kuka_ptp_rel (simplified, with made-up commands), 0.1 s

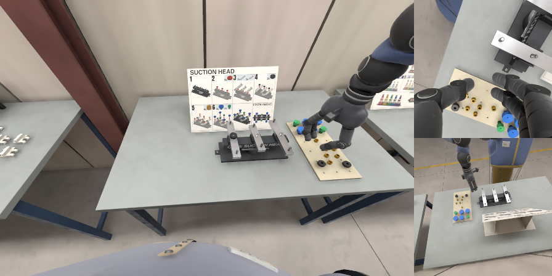R joints 132 59 -121 134 -80 19 127, 544 -336 153, 0 1 -100, 83 56 0, 31, tips 0 -28 176, 15 26 178, -15 26 178. Torso joints 613. Base. Camera 132 5 576, 65 11 -75, 16 -99 -1

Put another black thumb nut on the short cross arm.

PTP_REL {A1 0.21, A2 1.98, A3 -2.36, A4 -0.60, A5 0.09, A6 -1.86, A7 -2.71}
GRIP(31.1)
SET_torso({t1 1.3})
